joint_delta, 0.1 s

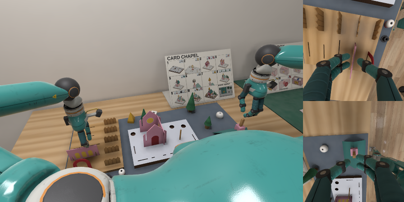R joints 74 94 -61 123 99 -84 -132, 365 -336 987, 1 0 -100, -100 0 -1, 13, tips 0 -16 146, 12 14 147, -12 15 147. L joints 92 82 -90 112 -84 73 -126, 422 310 933, 0 0 -100, -99 -11 0, 16, tips 0 17 145, 12 -16 147, -12 -16 147. Torso joints 478. Base. Camera -69 156 1429, 80 -18 -58, -24 -97 -3

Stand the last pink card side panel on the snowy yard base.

R500500500499500500500500t500501500i500500500m500500500 L478520499489495487416499t500500500i500500500m500500500
